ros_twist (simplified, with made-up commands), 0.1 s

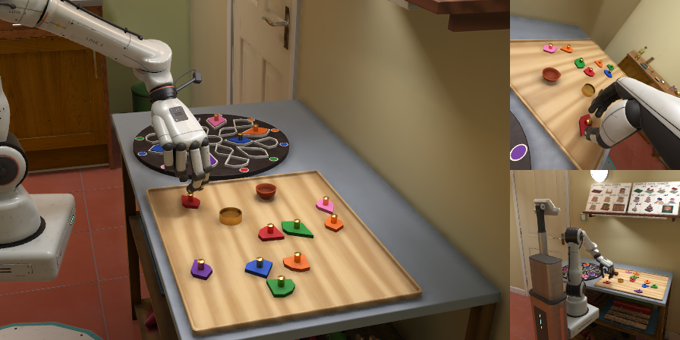R 483 46 69, -1 2 -100, 49 -87 -2, 33, tips 21 39 177, 33 94 178, 9 94 178, -14 57 94, -30 55 84. Base. Camera 508 -1400 789, 8 90 -43, 100 -8 2

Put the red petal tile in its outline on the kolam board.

twist: {linear: {x: 0.005, y: -0.004, z: -0.012}, angular: {x: 0.00, y: 0.00, z: 0.00}}
gripper: {position: 0.033}
thumb: {thumb_x: 0.000, thumb_y: 0.000, thumb_z: 0.000}
index: {index_x: 0.000, index_y: 0.000, index_z: 0.000}
middle: {middle_x: 0.000, middle_y: 0.000, middle_z: 0.000}
ring: {ring_x: 0.000, ring_y: 0.000, ring_z: 0.000}
little: {little_x: 0.000, little_y: 0.000, little_z: 0.000}
cmd_vel: {linear: {x: 0.000, y: 0.000}, angular: {z: 0.00}}
